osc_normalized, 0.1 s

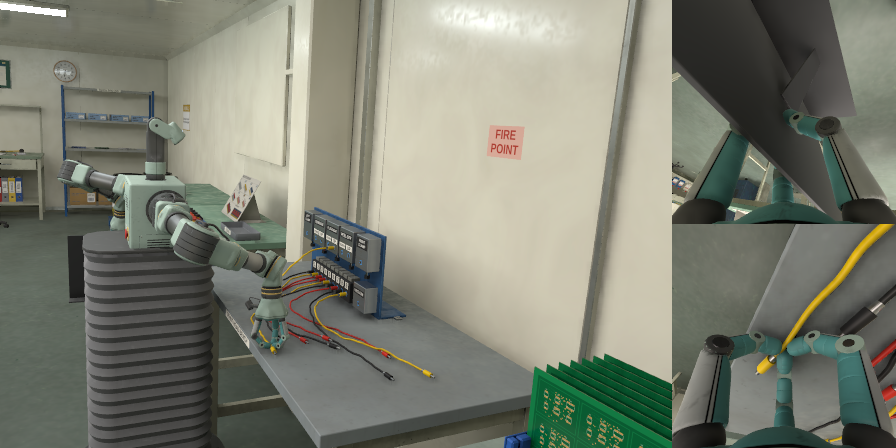R 292 -490 0, 1 -12 -99, 100 2 0, 6, tips 0 -11 132, 10 7 130, -7 5 132. L -65 677 51, -2 25 -97, 3 -97 -25, 0, tips 0 7 146, 5 -6 146, -4 -6 145. Base. Camera -171 -1944 650, 40 90 -18, 92 -39 6

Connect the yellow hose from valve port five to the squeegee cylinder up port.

[0.004, 0.006, 0.049, 0.000, 0.000, 0.000, 1.00, 0.000, -0.016, 0.011, 0.021, 0.012, 0.018, -0.016, 0.010, 0.018, 0.000, 0.000, 0.000, 0.000, 0.000, 0.000, 0.19, 0.000, 0.000, 0.000, 0.000, 0.000, 0.000, 0.000, 0.000, 0.000, 0.000, 0.000, 0.000]
